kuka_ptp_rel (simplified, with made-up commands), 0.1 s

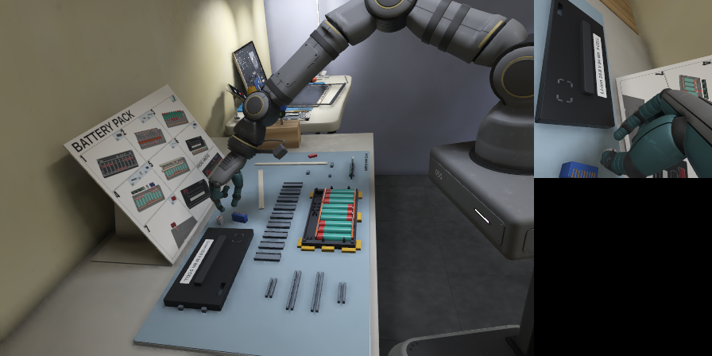R joints 41 56 32 82 8 19 -68, 608 -101 61, 8 -9 -99, 85 52 2, 7, tips 13 25 104, 13 54 105, 5 36 62. Torso joints 536. Base. Camera 516 637 481, 0 -89 -45, -99 6 -12

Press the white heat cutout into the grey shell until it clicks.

PTP_REL {A1 -1.31, A2 3.78, A3 0.76, A4 -7.29, A5 -1.19, A6 6.93, A7 -4.44}
GRIP(11.1)
